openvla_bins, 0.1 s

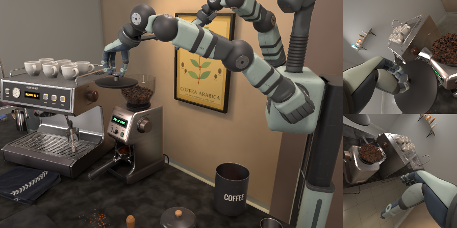R 72 -265 1102, -1 94 35, -97 -9 22, 81, tips 13 -10 103, 18 89 104, 3 90 105, -11 90 102. L -170 -132 858, -11 90 41, 84 31 -44, 23, tips 12 -20 104, 18 -55 106, 3 -56 105, -10 -49 102. Camera 613, 1 -94 -35

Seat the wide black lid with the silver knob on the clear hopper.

128 128 128 128 128 128 255 128 128 128 128 128 128 128 128 128 128 128 128 135 117 145 128 137 131 24 128 128 128 128 128 128 128 128 128 128 128 128
